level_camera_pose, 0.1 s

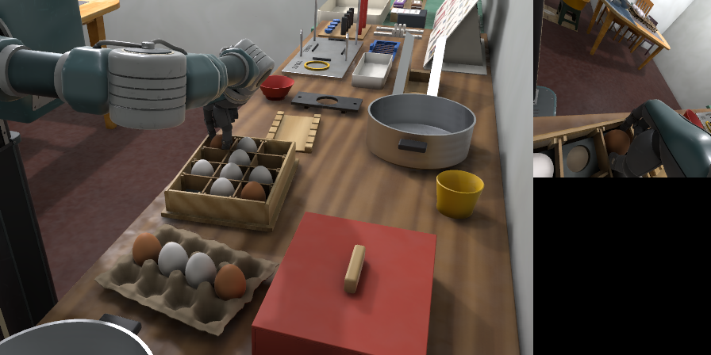R -98 508 1028, 1 100 2, -54 -1 84, 23, tips 15 22 125, 15 73 126, 6 45 62, -10 43 56, -22 42 51. Base. Camera 566, 0 50 86, 100 0 0
R475627507501600502446499584023t500500500i500500500m500500500r500500500l500500500 B500500500

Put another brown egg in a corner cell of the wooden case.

R475627507501600501446499584025t500498500i500502500r500499500l501500500
